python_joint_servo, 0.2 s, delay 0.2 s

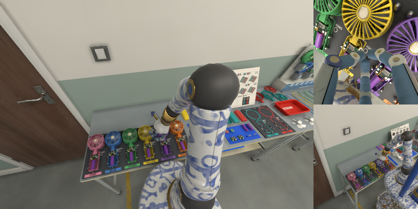R joints 8 16 4 135 39 35 53, 394 70 72, 1 38 -93, -1 -93 -38, 7, tips 0 -10 146, 12 5 147, -11 5 147. Torso joints 503. Base. Camera 41 134 730, 67 -14 -73, -20 -98 0
arm.servo_j([0.139, 0.287, 0.068, 2.359, 0.675, 0.612, 0.926])
arm.gripper.move(0.007)
arm.move_thumb(0.000, -0.010, 0.146)
arm.move_index(0.012, 0.005, 0.147)
arm.move_middle(-0.011, 0.005, 0.147)
torso.move(0.503)
base.move(0.000, 0.000, 0.000)

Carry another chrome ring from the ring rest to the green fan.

arm.servo_j([-0.061, 0.288, 0.177, 2.379, 0.756, 0.489, 1.112])
arm.gripper.move(0.004)
arm.move_thumb(0.000, -0.011, 0.146)
arm.move_index(0.009, 0.005, 0.146)
arm.move_middle(-0.009, 0.005, 0.146)
